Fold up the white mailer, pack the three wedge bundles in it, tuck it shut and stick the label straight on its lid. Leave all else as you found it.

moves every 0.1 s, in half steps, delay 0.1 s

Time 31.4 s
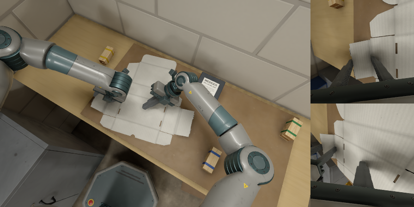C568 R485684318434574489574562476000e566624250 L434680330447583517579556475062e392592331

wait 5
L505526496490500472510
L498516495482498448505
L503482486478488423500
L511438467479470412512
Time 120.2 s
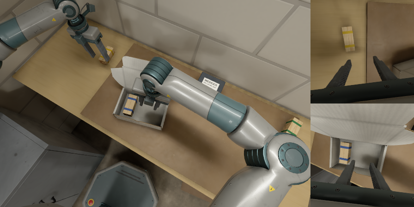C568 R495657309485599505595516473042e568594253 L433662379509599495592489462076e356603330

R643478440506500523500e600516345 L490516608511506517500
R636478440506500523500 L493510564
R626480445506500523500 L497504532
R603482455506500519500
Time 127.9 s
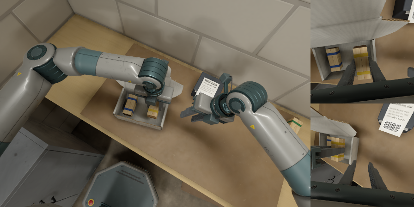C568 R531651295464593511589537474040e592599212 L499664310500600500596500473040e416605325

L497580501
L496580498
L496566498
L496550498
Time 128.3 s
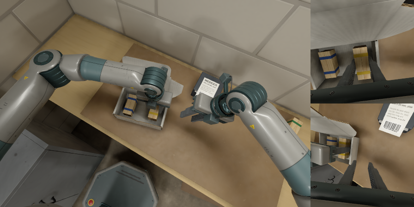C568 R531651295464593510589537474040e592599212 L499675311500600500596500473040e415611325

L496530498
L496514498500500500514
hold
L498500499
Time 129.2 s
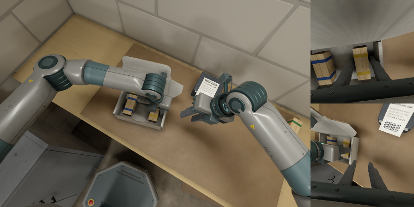C568 R532652295464593511589537474041e592599212 L499682311500600500596500473054e415614324

R609508487506514485500 L491402500501500498500
R647512483509518480504e518494428 L479376500499500497497
R671516480510522476500e517490421 L444382507497500492500
R682516481512524473504 L406404516496500486500
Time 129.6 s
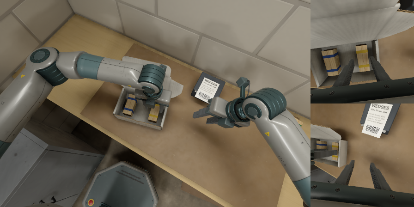C568 R549653294472595516590531469052e594599204 L498668311501600500596499473051e414608326

R685516480510524472500 L371438522492500480500
R685514480510524472505 L352460528492500476495
R686514478510524472500 L346472527492500476500
R688514477510524472505 L346478527492500476497
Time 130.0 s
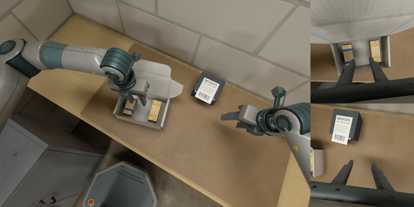C568 R582657291491596525588520457061e596598189 L476657315514599497595486473046e383605332

R690514478510524472500 L346478525492500476500
R691514477510524472505e501504464 L346480525492500477500
R688514477513524471500e501502469 L351480525492500477500
R687512476513524471504e501500478 L361480524493500478497
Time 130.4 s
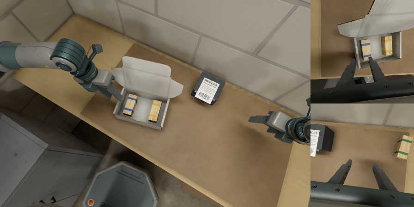C568 R609659288506595531585511448071e597599183 L455654319526596494593473474043e358607330

R679512477512524473500 L383484520493500483500
R667510480510522473500 L411486514496500486500
R639508485509518478500 L446492508
R608506489507514483500
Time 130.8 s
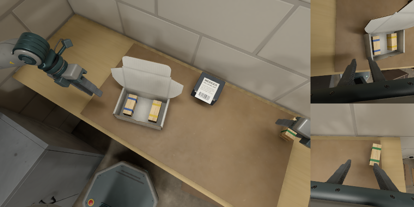C568 R637661285523591535579503438075e597600180 L437651322535593491590463475040e332609321

R565502493504508488500
R531500496
hold
hold
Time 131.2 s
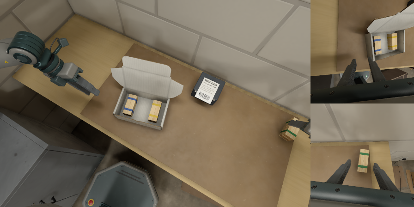C568 R649662284530589535576500435075e597601180 L435651322536593490589463475040e328609319

hold
hold
hold
L497500501
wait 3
R504518505
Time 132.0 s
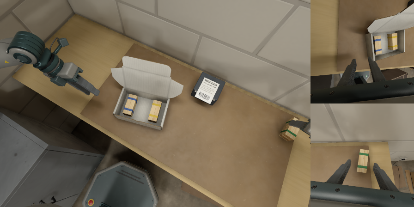C568 R649662284530589535576500435075e597601180 L435651322536593490589463475040e328609319

R511542508
R519574515
R522594518 L497500501
R517590518501500498500
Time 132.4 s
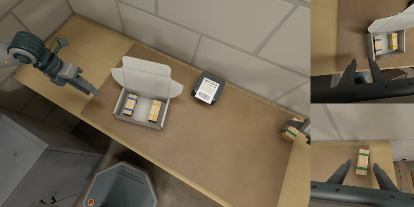C568 R651670286530589535576500435075e597602183 L435651322536593490589463475040e328609319

R513574514
R508544506
R502520501
hold
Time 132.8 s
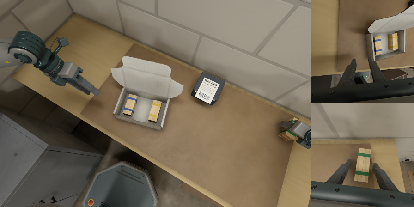C568 R653682288530588535576500435075e596608188 L435651323536593490589463475040e328609319

hold
hold
R498498499500500500460
R498498499500500500460
R498496499500500500462
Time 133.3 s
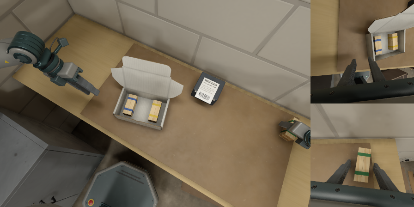C568 R653682288531588535576500435064e596608188 L435651323536593490589463475040e328609319

hold
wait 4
R496494500
hold
hold
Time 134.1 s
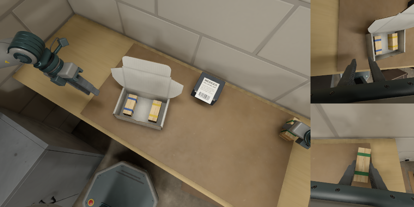C568 R653682288530588535576500435040e596608188 L435651323536593490589463475040e328609319

hold
R496466498
R496434498
R487386500
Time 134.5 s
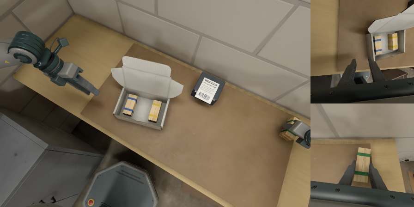C568 R653678288531588535576500435040e596607187 L435651323536593490589463475040e328609319

R468360501497498501500
R419372507493494505500
R372408511489490508500e503462504
R336450515484486509500
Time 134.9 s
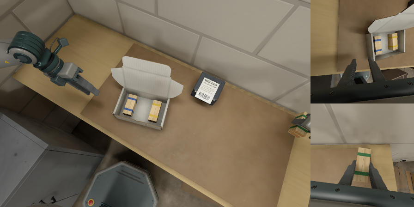C568 R644659289528590534577499437040e597600185 L435651323536593490589463475040e328609319

R318476515483486511500
R311490515480484512500
R306496515480484512500
R305498517480484512500
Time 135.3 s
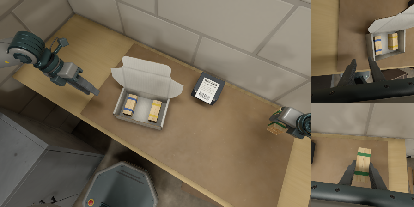C568 R615656291521594527582498443040e596598188 L435651323536593490589463475040e328609319

R304498516482484513500e493492569
R304498516482484513500e491492581
R304498516479484514500e485492592
R305500514479484514500e480492602 Le502504501
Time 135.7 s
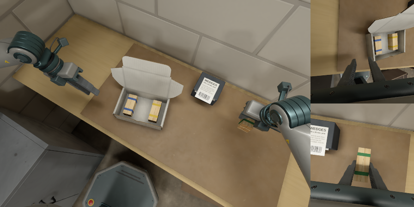C568 R585656294513597519587497451040e595597199 L435651323536593490589463475040e328609319

R306500515479486514500
R306500515480486512500
R306498515483486511500
R307498518488484510500
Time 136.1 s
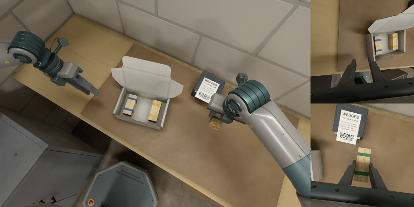C568 R554656297506599509591498458040e590596216 L435651323536593490589463475040e328609319

R309500523494484506500e448500620
R312504530505486503500e439500619
R317508539517488498500e434500617
R319512547531488492500
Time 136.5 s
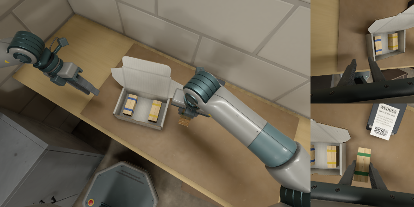C568 R528657301504600508593499464040e584595231 L435651323536593490589463475040e328608319

R323512553542488488500
R331510555546490486500
R343510553545490488500
R368506544540492489500
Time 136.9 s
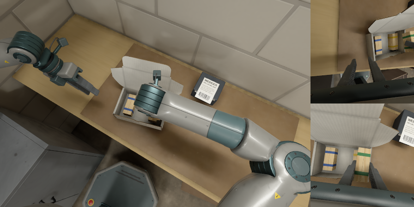C568 R500659309510595529595499470040e571596249 L434651323536593490589463475040e328609319

R399504533531494494500
R441500518520496497500 L502498496
R471500507
hold
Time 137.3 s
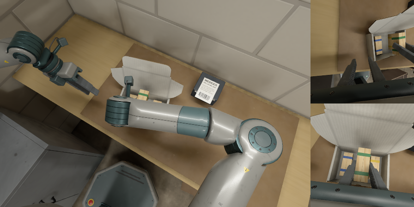C568 R484660315513589545596500473040e558599262 L434652323536593490589463475040e328609319

hold
hold
hold
hold
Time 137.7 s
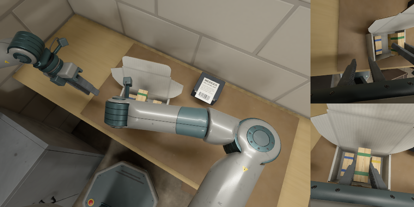C568 R484660315512588545596500473040e557599263 L434651323536593490589463475040e328609319

hold
R505500496
hold
hold
hold
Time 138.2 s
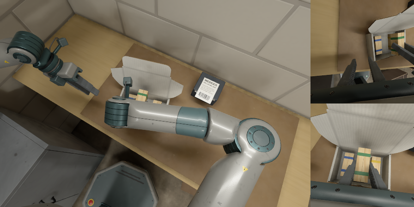C568 R484660315512588545596500473040e558599262 L434651323536593490589463475040e328609319

hold
R502512496501502498500
R501530494
R501554494
R500572496
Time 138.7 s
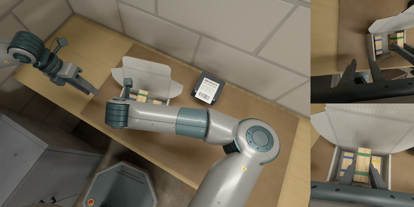C568 R484662315513588545596500473040e557600263 L434651323536593490589463475040e328609319

R502580496
R500580496
R500568496
R500552496
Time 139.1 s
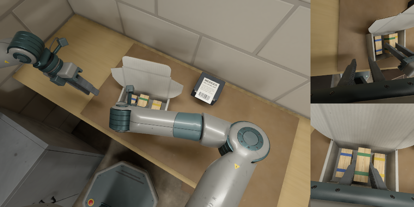C568 R484674315513588545596500472040e557609262 L434651323536593490589463475040e328609319

hold
R501514498500500500514
hold
hold
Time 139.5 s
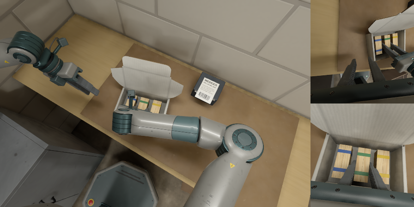C568 R484681314513588545596500472054e557613262 L434651323536593490589463475040e328609319

hold
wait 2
R502470496 L508492506491484504500e518488509
R502440496499502502500 L517486520484464509500
R512398495498508504500 L529476540470436518500
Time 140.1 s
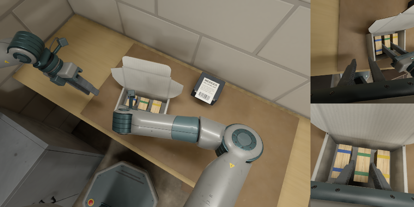C568 R484680314513588545596499472054e557611262 L435651323536593490591463479040e330608320

R528372490494518508494 L537468554460412524497
R566374478483540518500 L544462562454398528500
R602392466473562529494 L548460564453392529500
R633416455466582539500 L550460565452390531500
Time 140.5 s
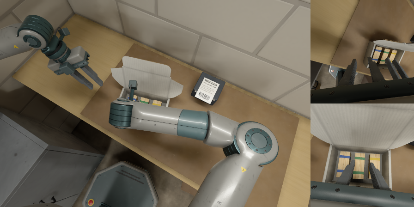C568 R490661313514591539592503460041e563599258 L440647332530594484592476530037e342603326

R643430451461592543495 L550458563452390531500
R644438458458598546500 L549458562455394530500
R633440475457602547500 L544462557458402528500e576464520
R609442512457604547500 L536468548465418522500
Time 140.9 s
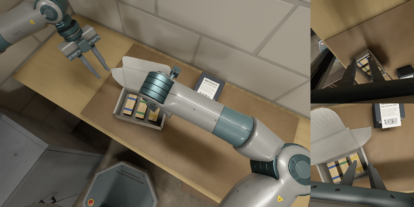C568 R510651307506598516565508424037e573597247 L447641342526593476565502576037e352599329

R583442553457606547500 L528476537474436516500
R558446583458602546500 L516486522484460509500
R541450598460596542500
R528458589466580534500
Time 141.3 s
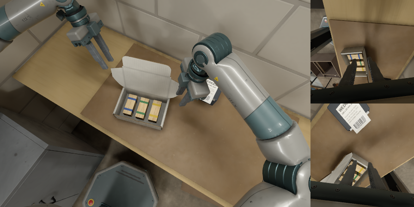C568 R526642313482598494511496401037e576595243 L452637349527592470530522593037e360595331

R519468571475560525500
R510480541485538515500
L500496496
R499496506
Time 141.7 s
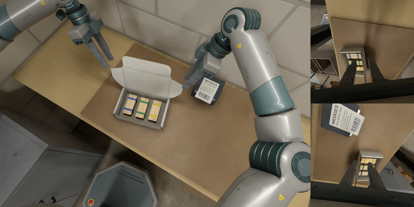C568 R530637326462592488474477406037e569594251 L453637349527591470527523594037e361595331

hold
hold
hold
hold
hold
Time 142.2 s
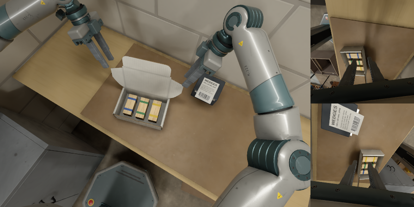C568 R530636327461592489473477407037e569594252 L453637349527591470527523594037e361595331

L500496496
R497498496
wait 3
R488520496500500500496 L506520489500500500496
R476542494499498502493 L514542482500502500493
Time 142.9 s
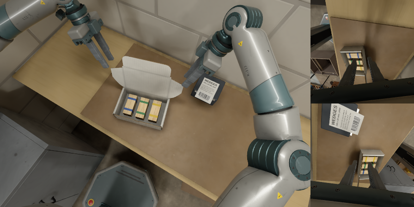C568 R529637327461592489473477407036e569594252 L453637349527591470527523594037e361595331

R467560494 L520560475497502501500
R465562493497500501484 L522564475497502501484
R472546492498504499500 L516546479497498501500
R483524493498508499486 L508524484499492502486
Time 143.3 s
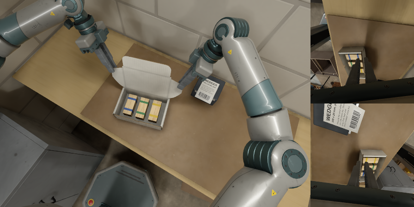C568 R524647326461591488473476407014e569600252 L456647346526591468528524593014e362600331

R491506491499514497500 L501506485502476505500
R492502489498520495500 L499500481504460509500e477484497
R490500488497532492500 L500498475505434516500e471470496
R490500485496542491500 L502496467505414521500e475460496
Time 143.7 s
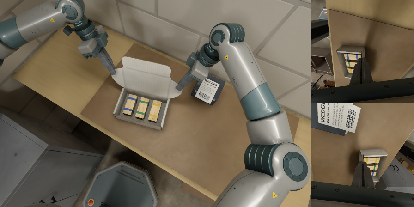C568 R524647325462592491465476409002e570600250 L456647344528592474514523596002e360600331

R488498485497550489500 L507496465506398523500e492454498
R486498484495556488500 L512496464505390525500e515452501
R484498483496558486500e518482478 L519496465507388526500e538450504
R482498483496560486500 L524498467506386528500e564448507
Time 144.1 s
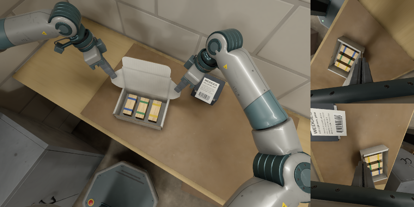C568 R522646322467595500437478426002e575598245 L457645338524597495452516586002e358590330

R481498485494560486500 L528498469506384528500e588436506
R478498486494564486500 L532500474506380528500e612432503
R477498488492566485500 L536502478506376528500e625438498
R474498489493568483500 L535504485507384526500
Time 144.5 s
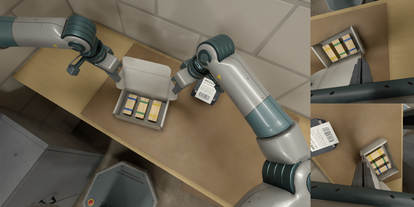C568 R520646321475597507416482448002e577595242 L462645334509599508411504546002e368582331

R473500490493568483500 L531504492506398523500
R474500493495566484500 L522506496505422516500
R473500495494564486500 L514504499503446511500
R472500497493568483500 L501504498502488501500
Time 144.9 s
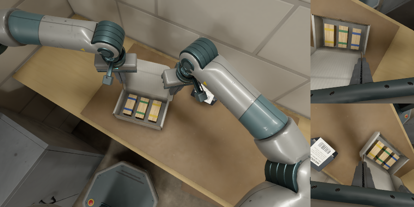C568 R517645319487598512402490483002e575591244 L467645333491599512401491494002e387575330

R470502500491576482500 L488502498497526492500
R469502504492584480500 L475502500495560484500
R467502507492588480500 L470502502492580480500
R470504509492584480500 L468504506493590478500e398550509
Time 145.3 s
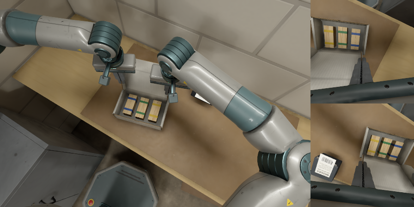C568 R512645320504599511405501531002e568586252 L465645333498599512401496514002e381577330

R472504510493576483500 L469504508492590477500
R480504508496558486500 L474504511492584480500
R486504504 L478506511493574483500
R502502496500484504500 L484506509494560486500
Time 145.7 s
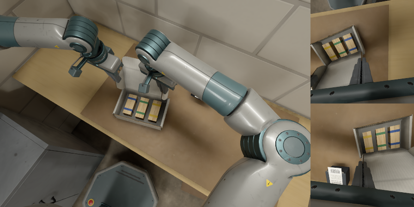C568 R509645321515599504422510562002e560583259 L460645335514599506419508558002e367584331

R516502486505432516500e548514455 L488506510497548489500
R529502484507396526500 L493504505497536492500
R535502485507380529516 L495504504498526495516
R537504490507380529500 L497504501497516496500
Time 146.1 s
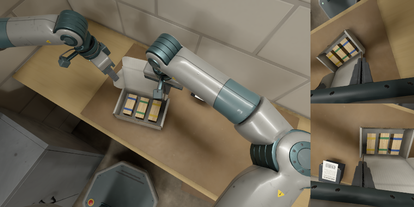C568 R513645320501599511403499523002e569586250 L459645336519598500434513574006e361587330

R534506495507386526524 L498504499499508497520
R534498486513412523500 L486496493504504493500
R532492469522442518513 L467492480509506482513
R535494460533454527500 L453492482514520465500
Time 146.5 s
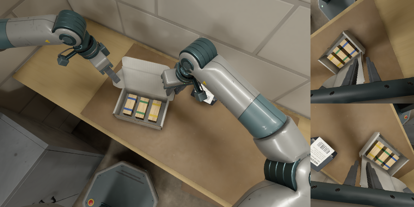C568 R518646318482598513405486470039e578593240 L457646336523597500438514577039e357588330

R540498462547452540500 L445498489516540443500
R544504476554444551500 L449506502517554430500
R540512501551442554500 L465512520511560427500
R532516521543440552500e505608455 L485516533508562434500
